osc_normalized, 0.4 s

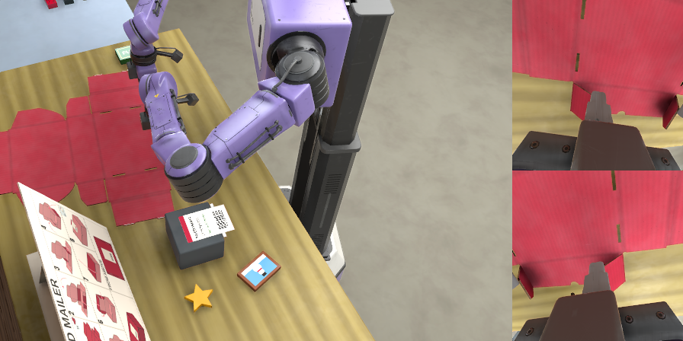R 397 -95 851, -2 13 -99, 17 -98 -13, 0. L 368 64 850, 3 -13 -99, 18 -98 13, 0. Base. Camera 328 1120 2044, -13 -61 -78, -99 12 7

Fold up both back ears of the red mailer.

[0.489, -0.307, -0.048, -0.112, -0.027, 0.002, 1.00, 0.346, 0.457, -0.056, 0.112, 0.022, 0.000, 1.00, 0.000, 0.000, 0.000]
